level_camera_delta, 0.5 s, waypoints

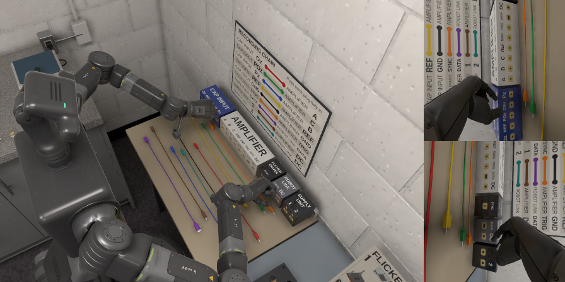R 206 1124 585, 68 71 -20, 34 -6 94, 7, tips 15 31 124, 16 63 125, 6 43 74, -10 40 66, -22 39 59. L -16 1103 983, 17 71 69, -98 6 17, 8, tips 15 -30 125, 16 -63 125, 6 -44 75, -10 -40 66, -21 -39 60. Base. Camera 1209, 0 80 60, 100 0 0

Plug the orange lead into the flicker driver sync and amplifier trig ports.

R500541499500500500500t500501500i500500500m500500500r500500500l500500500 L502560500500501499499t500500500i500500500m500500500r500500500l500500500 B500500500
